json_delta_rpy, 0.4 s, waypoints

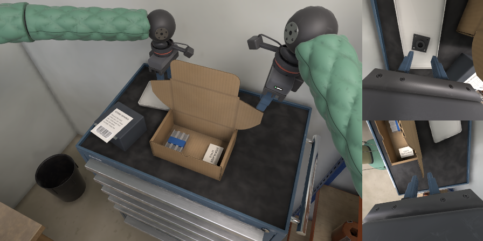R 858 -47 224, -5 20 -98, 96 27 0, 25. L 864 302 95, -1 0 -100, -98 -19 1, 46. Base. Camera 404 -189 705, 45 43 -78, 64 -76 -5

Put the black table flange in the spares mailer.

{"right": {"position": {"x": 0.2, "y": 0.4, "z": -0.4}}, "left": {"position": {"x": 10.6, "y": -3.2, "z": -21.4}, "rotation": {"roll": -0.1, "pitch": -0.4, "yaw": 0.0}}, "base": {"forward": 0.1, "left": 0.0, "turn_left": 0.0}}
